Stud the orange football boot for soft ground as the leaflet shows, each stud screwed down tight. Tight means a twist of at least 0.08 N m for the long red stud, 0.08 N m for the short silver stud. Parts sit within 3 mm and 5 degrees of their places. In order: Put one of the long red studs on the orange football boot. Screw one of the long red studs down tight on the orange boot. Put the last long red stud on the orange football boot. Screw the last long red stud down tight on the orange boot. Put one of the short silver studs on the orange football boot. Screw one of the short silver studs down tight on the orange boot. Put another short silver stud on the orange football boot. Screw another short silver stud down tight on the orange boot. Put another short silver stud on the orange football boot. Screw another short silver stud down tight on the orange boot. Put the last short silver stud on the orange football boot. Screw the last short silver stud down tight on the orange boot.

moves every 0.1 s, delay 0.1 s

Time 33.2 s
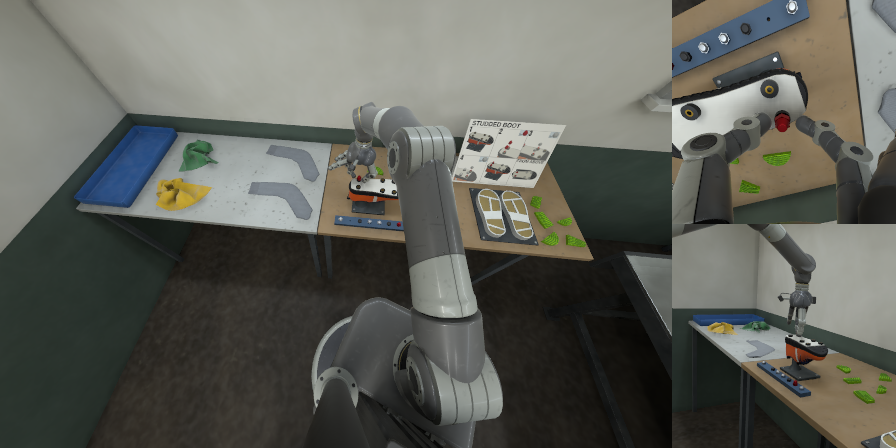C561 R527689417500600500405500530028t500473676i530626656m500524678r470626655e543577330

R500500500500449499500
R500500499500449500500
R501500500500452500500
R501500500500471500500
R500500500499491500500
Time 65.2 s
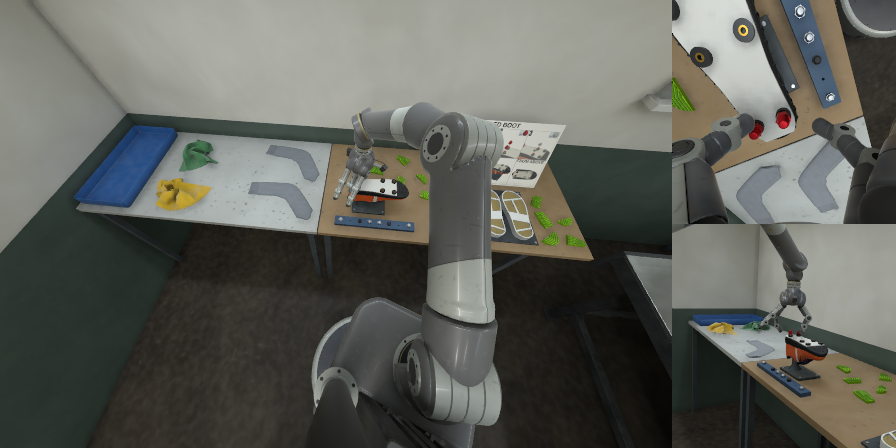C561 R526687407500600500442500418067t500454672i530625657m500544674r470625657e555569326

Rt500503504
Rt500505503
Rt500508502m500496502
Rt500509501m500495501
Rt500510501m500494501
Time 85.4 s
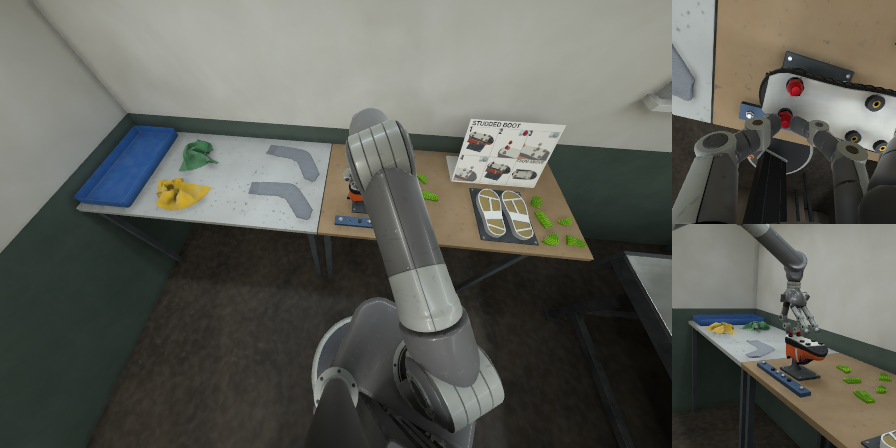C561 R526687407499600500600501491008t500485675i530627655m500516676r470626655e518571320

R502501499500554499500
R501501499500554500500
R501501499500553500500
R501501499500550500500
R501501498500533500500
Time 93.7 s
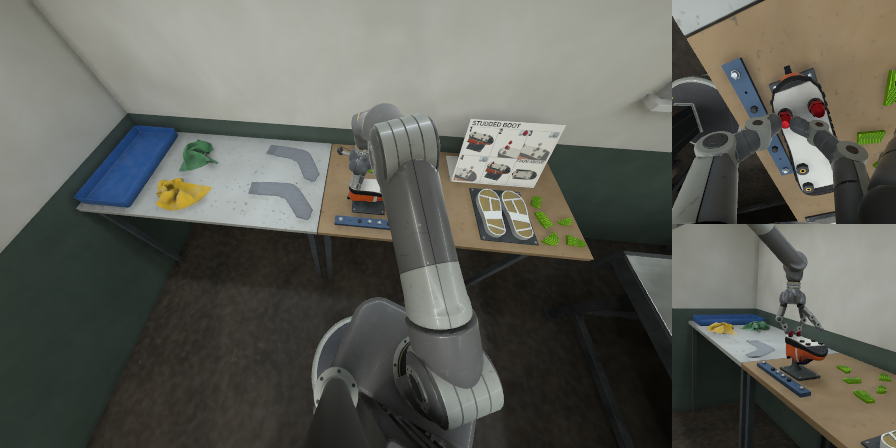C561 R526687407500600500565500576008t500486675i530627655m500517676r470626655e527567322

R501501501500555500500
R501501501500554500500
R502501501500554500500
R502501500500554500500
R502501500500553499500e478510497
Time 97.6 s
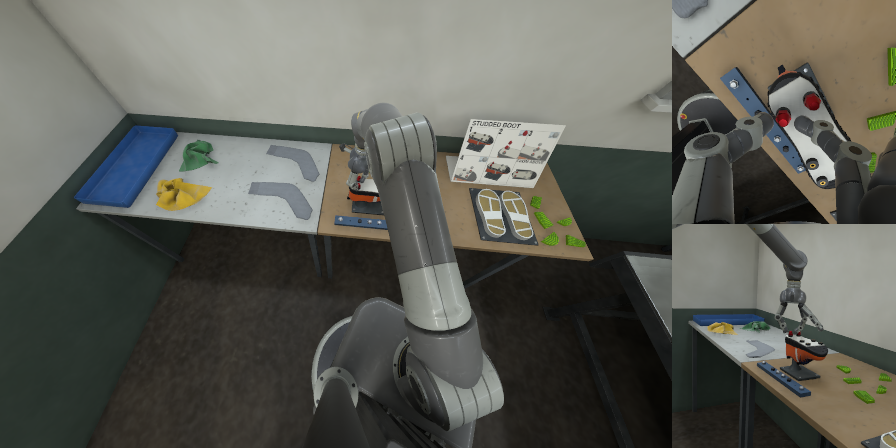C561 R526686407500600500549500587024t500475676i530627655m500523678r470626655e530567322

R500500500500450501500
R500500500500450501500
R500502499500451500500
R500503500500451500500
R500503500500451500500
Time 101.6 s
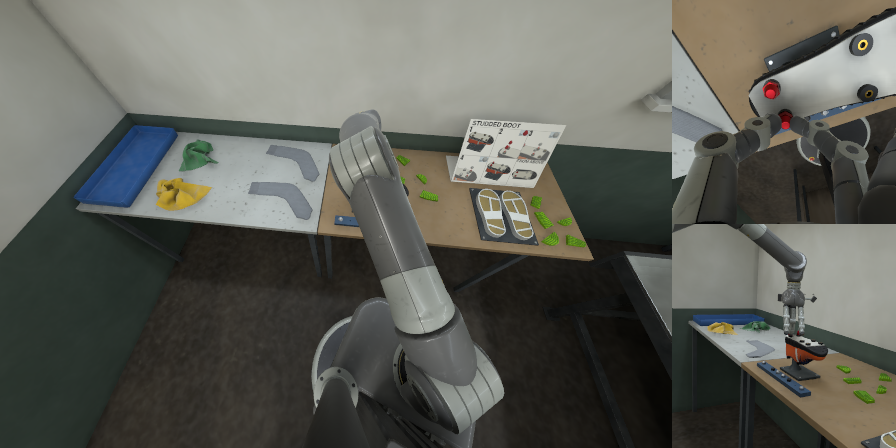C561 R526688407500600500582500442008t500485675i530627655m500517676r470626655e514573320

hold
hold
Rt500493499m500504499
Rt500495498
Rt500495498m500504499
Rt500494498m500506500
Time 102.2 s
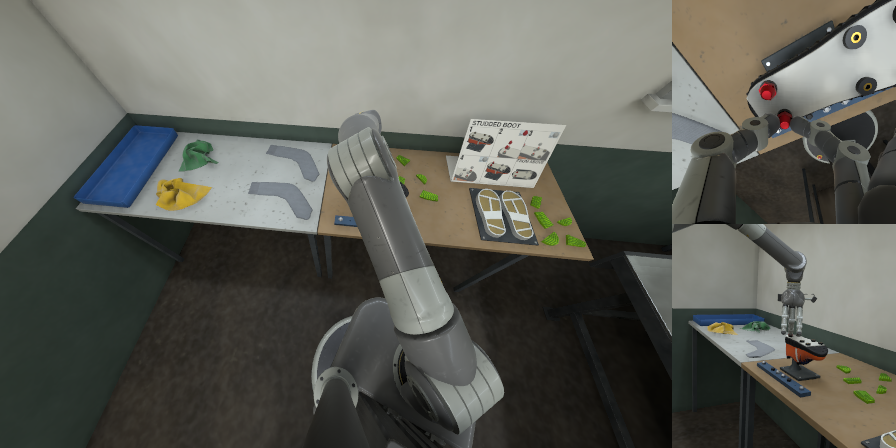C561 R526688407500600500581500441015t500481674i530627655m500519675r470626655e513573320

R500500500t500493501m500505501
Rt500494502m500504502
Rt500496503m500501502
hold
Rm500500501
hold
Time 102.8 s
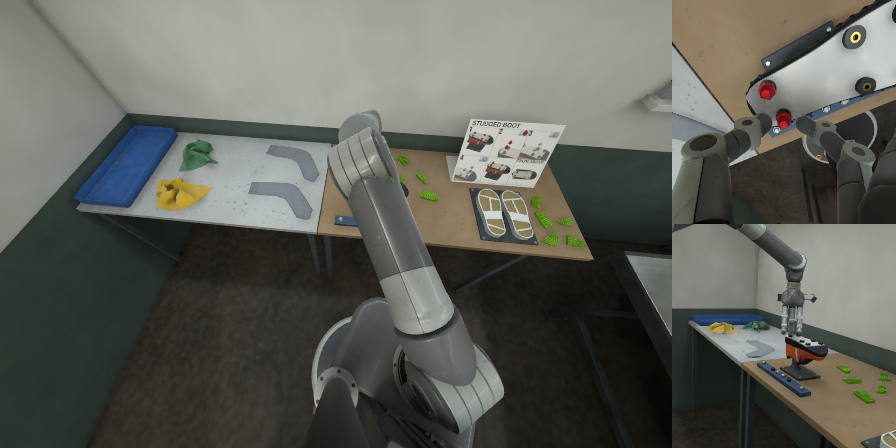C561 R526688407500600500581500442028t500473676i530627655m500525678r470626655e513573320

hold
R500500500500480500500
R501500500500460500500
R501501500500454500500
R500502500500454500500
R500502500500454500500
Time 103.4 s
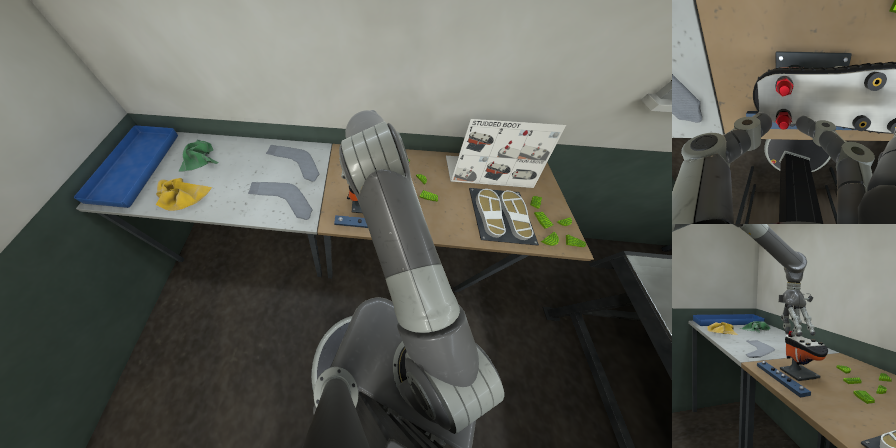C561 R526689407500600500600500505028t500473676i530627655m500525678r470626655e520570321

R500503500500457500500
R501502500500474500500
R500500500500492501500
hold
hold
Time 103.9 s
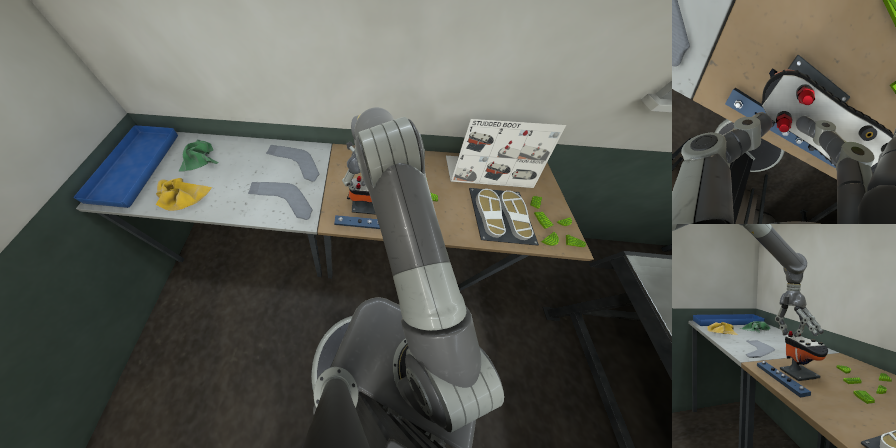C561 R526689407500600500589500545028t500473676i530627655m500525678r470626655e524569322

Rt500511500m500491500
Rt500521496m500485496
Rt500521495m500484495
Rt500522493m500484493
Rt500524490
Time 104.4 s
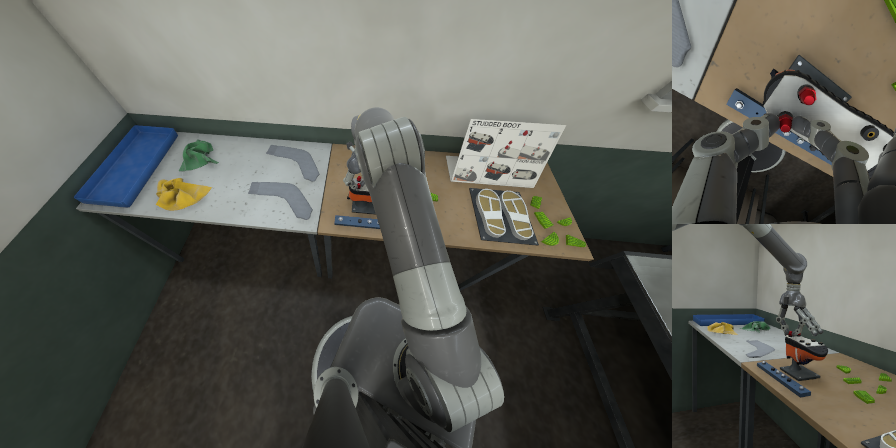C561 R525689407499600500590500544012t500484675i530627655m500519677r470626655e524569322

Rt500524489m500483493
Rm500481493
R504499501500500499500t500521490
hold
hold
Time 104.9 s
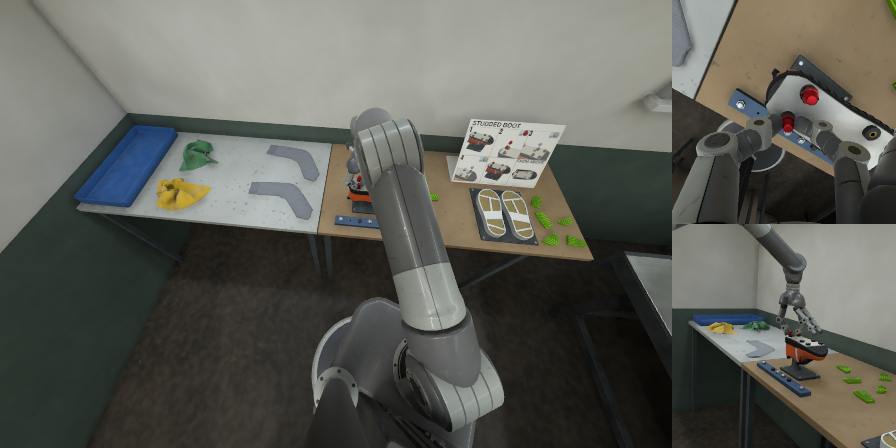C561 R525689407500600500590500544011t500486675i530627655m500521678r470626655e524569322

R504500501500521500500e491504499
R504500501500542500500
R504500501500549500500
R505500500500550500500
R505500499500550499500
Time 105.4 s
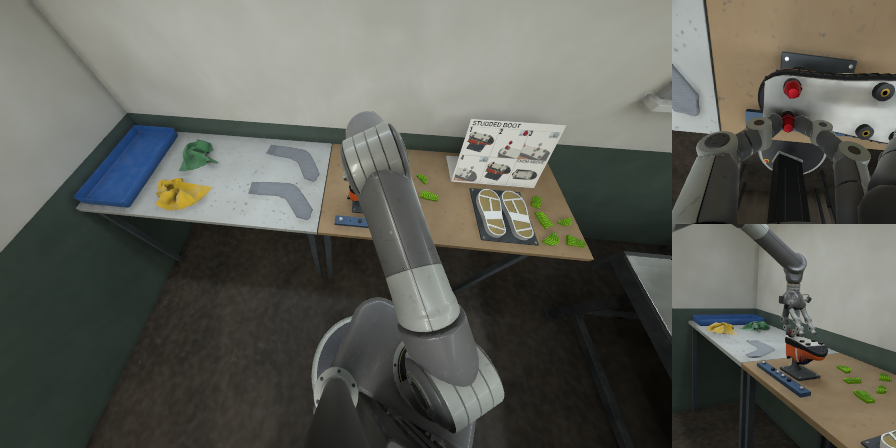C561 R525689407499600500597501477011t500486675i530627655m500521678r470626655e517572321

R504500498500546499500
R504500497500529500500
hold
hold
R505500499500501499500
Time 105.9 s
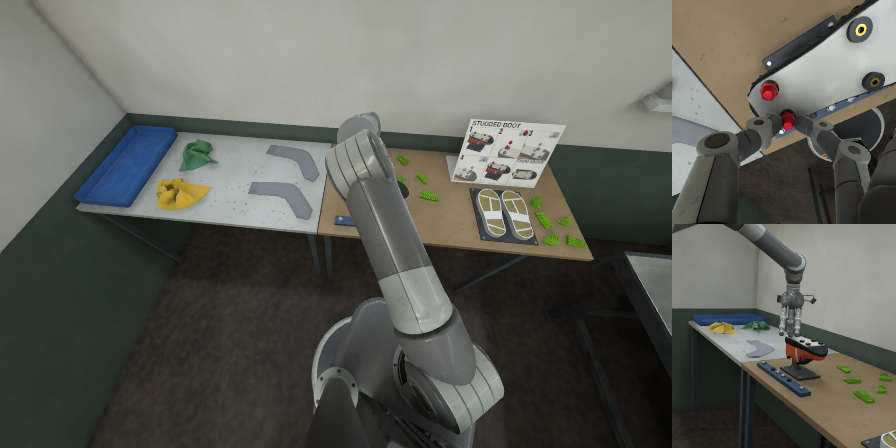C561 R525689407499600500578501438012t500486675i530627655m500522678r470626655e513574320

hold
hold
Rt500505495i500497503m500497497r500498503
Rt500482498i500494505m500499495r500495505
Rt500493495i500493506m500482488r500493506
Rt500501494i500493506m500478488r500491508
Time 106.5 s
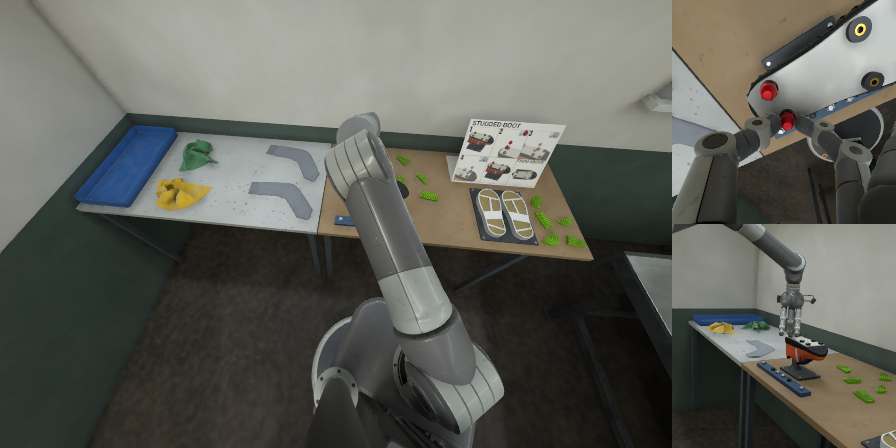C561 R525690407500600500578500437018t500480674i530623659m500521675r470624658e513574320

R501499500t500506495i500492506r500490508
Rt500511489i500492506m500481472r500492506
R498499500500498500500t500511480i500492506m500488477r500492505
R497491501500489500500t500507481i500492505m500494483r500493504
R498482500500478500500t500501488i500492505m500504498r500494504
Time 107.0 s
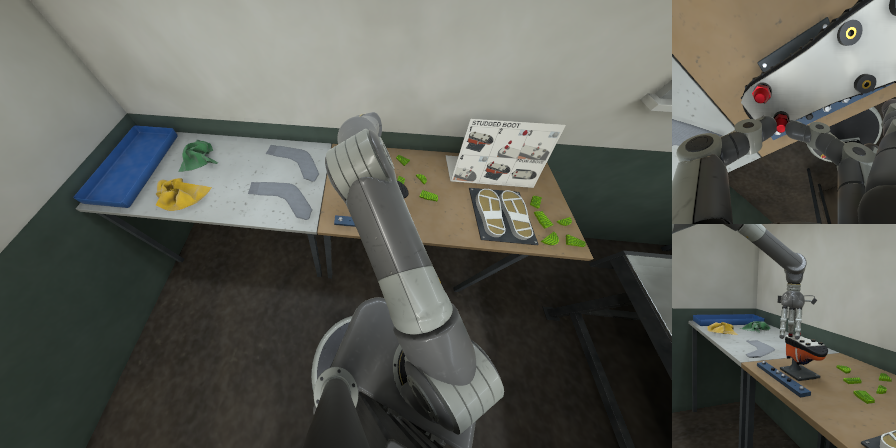C561 R526689406500600500580500440000t500483662i530612667m500506654r470609670e513573319

R503481496500466500500t500499494i500492505m500505503r500494504
R505483492499457500500t500501498i500492505m500498500r500495503
R506488488499453500500t500489508i500517488m500507503r500517487
R507495484500452500500t500491507i500516489m500513506r500516489
R509498482500452500500t500490505i500515489m500516506r500514490
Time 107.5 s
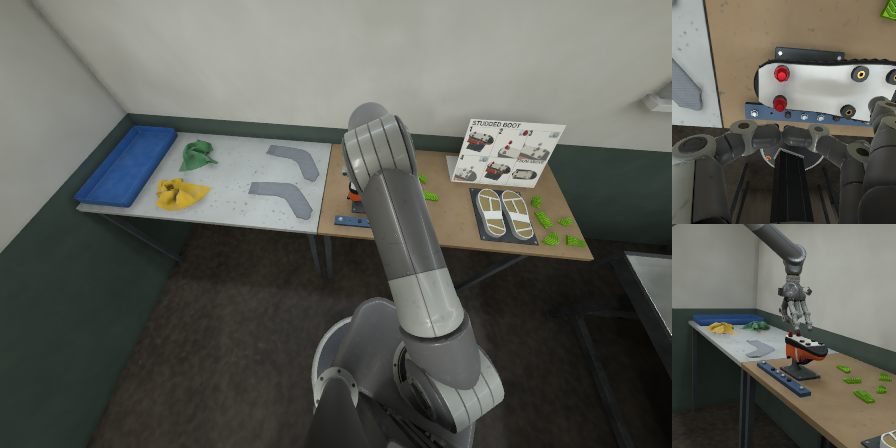C561 R528680403500600500599500511006t500481655i530611668m500511655r470611668e522561316

R510499481499452500500i500509492r500509492
R510500481499452500500
R509500482499453500500t500498500r500505496
R509499482499453500500r500505496
R509500481500452500500
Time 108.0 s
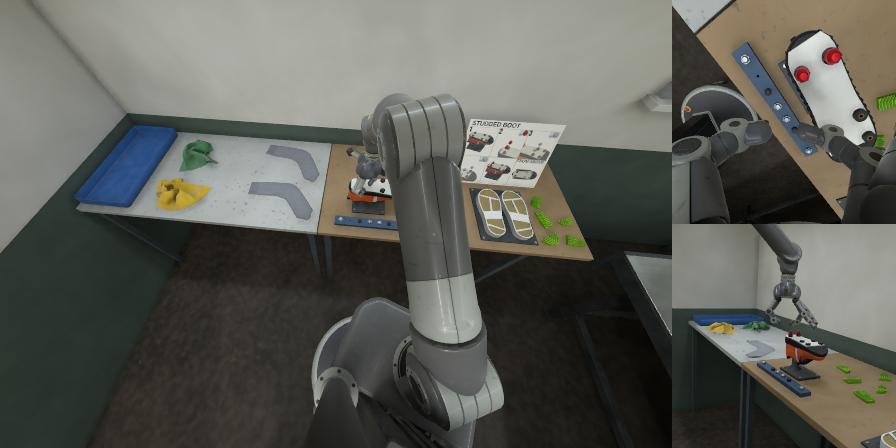C561 R533680392500600500550500587027t500474657i530624657m500524660r470620661e534552312

R509500481500452500500r500504496e518488492
R509500481499453500500
R510501482499453500500
R511503483499453500500
R510507484499452500500
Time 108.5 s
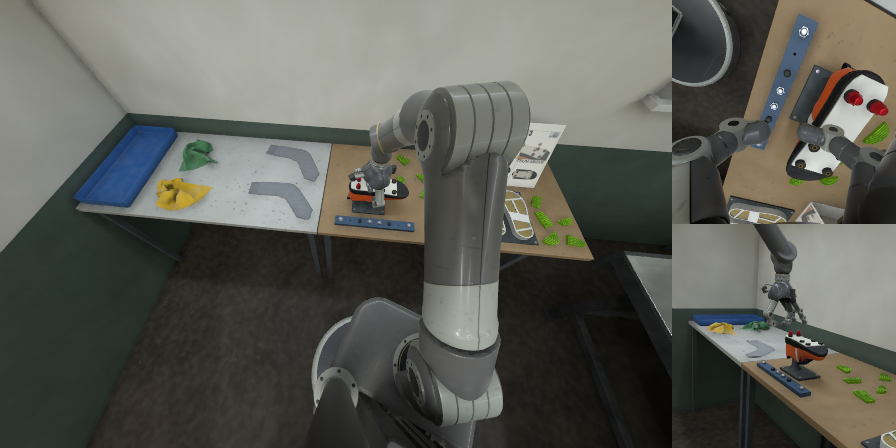C561 R538681382500600500460500592028t500473658i530625657m500524660r470624657e546546308

R509511487500452500500
R509515490500453500500
R509517493499453500500
R507518496500453500500
R506519498500452500500
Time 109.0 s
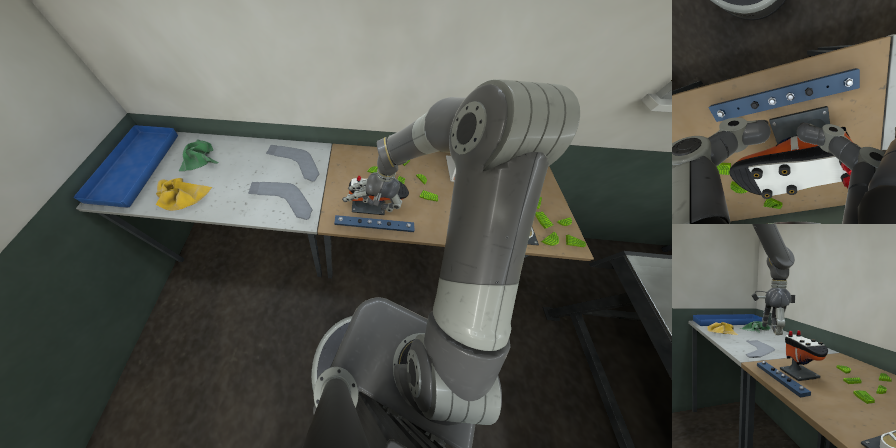C561 R543688376500600500402500522028t500473658i530625657m500524660r470625657e557548310

R506519499500452500500
R506521500500455500500
R509531500500467500500
R511542500500480500500
R512547506500491500500e505531523
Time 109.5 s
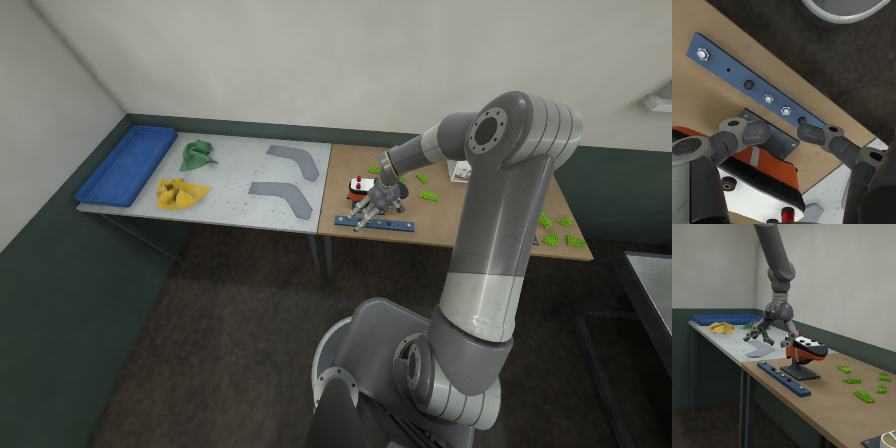C561 R547702376500600499416500446028t500473658i530625657m500524660r470625657e567559318

R511546512501498500500e501534523
R507536512
R504524510
R502511506
hold
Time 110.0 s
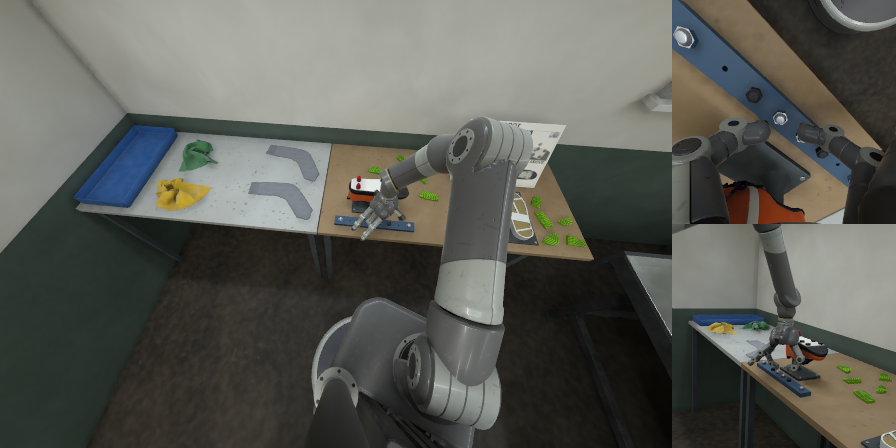C561 R551722381500600499418500442028t500473658i530625657m500524660r470625657e567573327

hold
hold
R500507501
R500514501
R500514500
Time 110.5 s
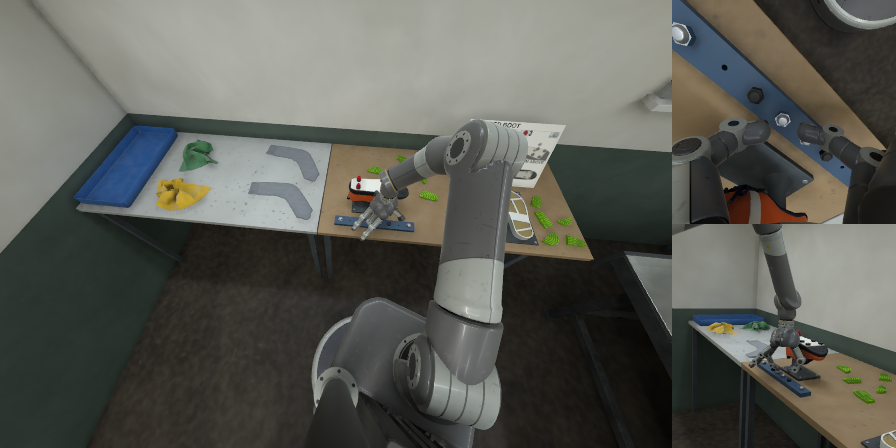C561 R551725382500600500418500443028t500473658i530625657m500524660r470625657e567575328

R500511500
R500508500
R500507500
R500505500
hold
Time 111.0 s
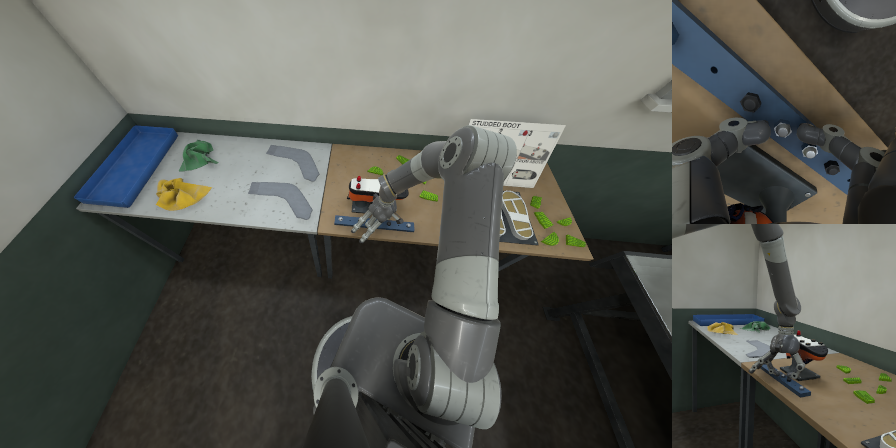C560 R551729382500600500418500443027t500474657i530625657m500524659r470625657e567578330

hold
Rt500504501m500497501
hold
Rm500496501
Rt500503501m500497501
Rm500497501
Rt500498501m500497501
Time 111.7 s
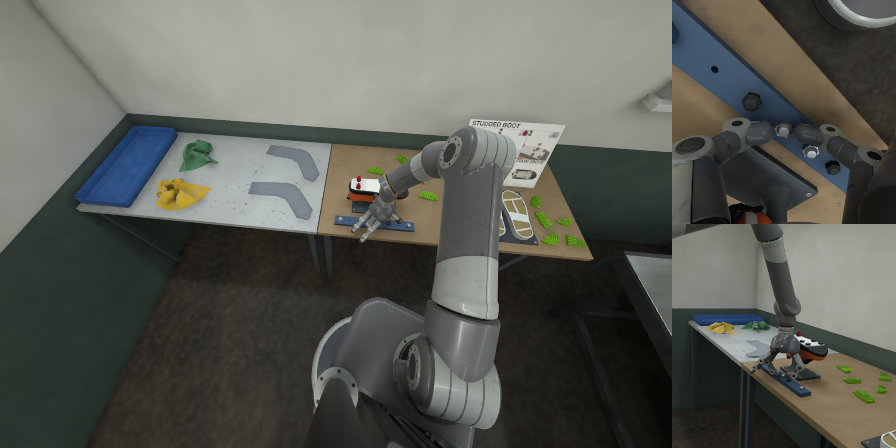C561 R551729382500600501418501443020t500477657i530625657m500520659r470625657e567578329

Rt500497501m500497501
Rm500497501
R500502499m500497501
R500499499m500497501
R501493499m500497501
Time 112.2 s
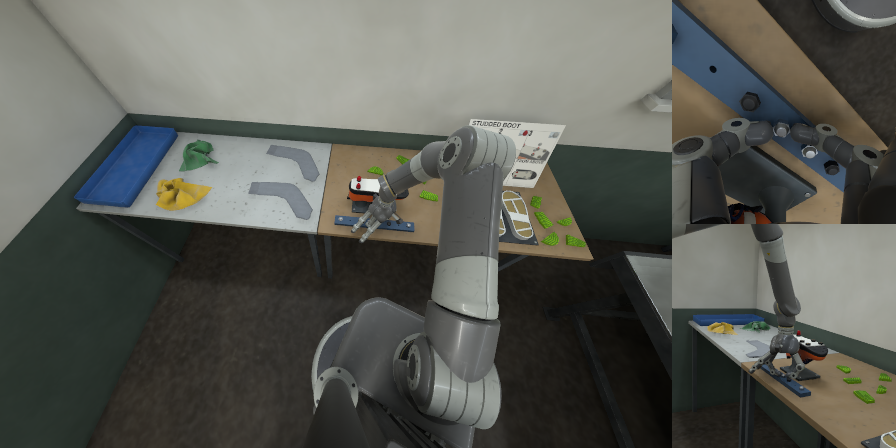C561 R551729382500600500418500443017t500476657i530625657m500516659r470625657e567577329

R501485499t500501501m500501501
R499475496t500509497i500497503m500490495r500497503
R498466490t500516493i500494505m500480488r500493506
R498457488500503500500t500506500i500501500m500496501r500501500
R498449492499510500500t500502502m500501504
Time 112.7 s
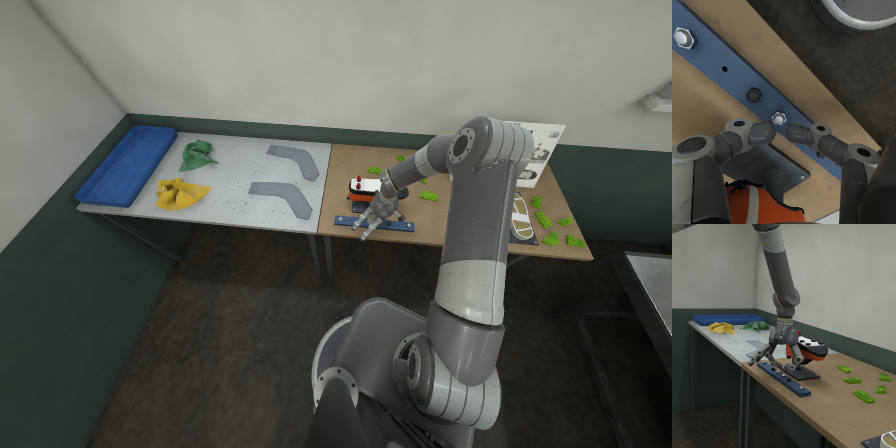C561 R551716379500600501418501443000t500484655i530621660m500504654r470621660e567564322

R498445498499519500500t500501503m500503506
R498444503499528500500t500503501
R499450514499534501500t500505501m500499501
R501461532499536501500t500505500
R503478547499536500500t500505500
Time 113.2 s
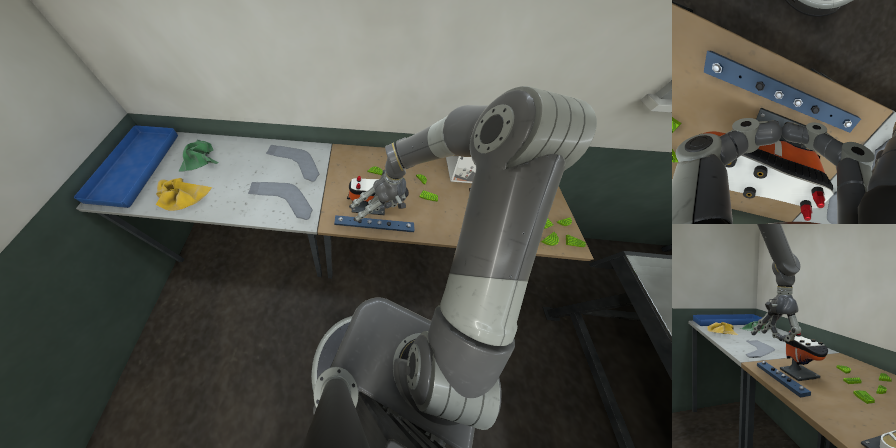C560 R550687382500600501401500488000t500486658i530625657m500508660r470625657e563550312

R503494555499535500500t500505497i500498502m500491495r500498502
R503502554499533500500t500511492i500493506m500481487r500493506
R503503548500529500500t500517488m500472479
R503503539501523499500t500517488i500493506m500473479r500492506
R502502528501517499500t500516489i500492506r500492506
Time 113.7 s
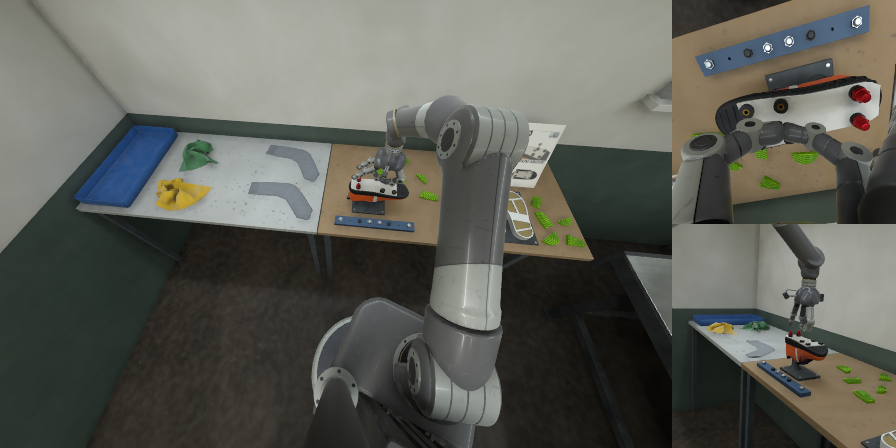C561 R552684409500600499412500548000t500489657i530619662m500506659r470619662e557568325

R501501517501510500500i500492506r500492506
Ri500492506r500492505
R501500501i500492505r500492505
R501500500501500500500r500492505
Ri500497502r500492505
